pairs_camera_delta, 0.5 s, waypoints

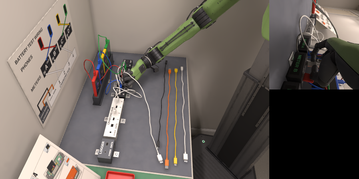R -68 -47 1106, -90 30 31, -9 56 -82, 0, tips 16 36 106, 26 57 109, 6 45 63, -10 43 56. Base. Camera 824, 0 -69 -73

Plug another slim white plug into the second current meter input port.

position x=+2 y=-2 z=-1 rotation rx=+3.2 ry=+0.2 rz=-0.8 thumb thumb_x=+2 thumb_y=+8 thumb_z=-4 index index_x=-6 index_y=-9 index_z=-5 middle middle_x=+0 middle_y=+0 middle_z=+0 ring ring_x=+0 ring_y=+0 ring_z=+0 | base forward=+0 left=+0 turn_left=+0.0
